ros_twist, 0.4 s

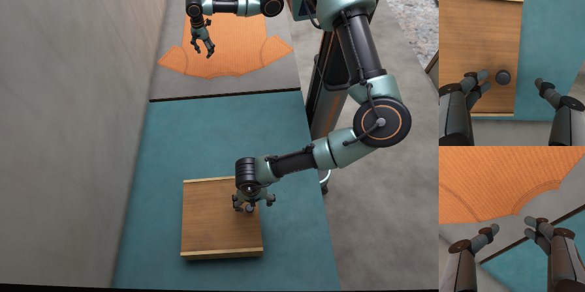R 423 -250 152, 0 0 -100, -80 60 0, 42, tips 0 -30 146, 12 29 147, -12 29 147. L 290 529 140, -4 0 -100, -100 4 4, 77, tips 0 48 146, 12 -47 147, -12 -44 147. Base. Camera 314 830 1013, 7 -53 -85, -99 7 -13

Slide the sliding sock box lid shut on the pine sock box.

right_twist: {linear: {x: 0.000, y: 0.000, z: 0.000}, angular: {x: 0.00, y: 0.00, z: 0.00}}
right_gripper: {position: 0.042}
right_thumb: {thumb_x: 0.000, thumb_y: 0.000, thumb_z: 0.000}
right_index: {index_x: 0.000, index_y: 0.000, index_z: 0.000}
right_middle: {middle_x: 0.000, middle_y: 0.000, middle_z: 0.000}
left_twist: {linear: {x: -0.096, y: 0.000, z: 0.177}, angular: {x: 0.07, y: 0.79, z: -0.05}}
left_gripper: {position: 0.090}
left_thumb: {thumb_x: 0.000, thumb_y: 0.000, thumb_z: 0.000}
left_index: {index_x: 0.000, index_y: 0.000, index_z: 0.000}
left_middle: {middle_x: 0.000, middle_y: -0.005, middle_z: -0.001}
cmd_vel: {linear: {x: 0.000, y: 0.000}, angular: {z: 0.000}}
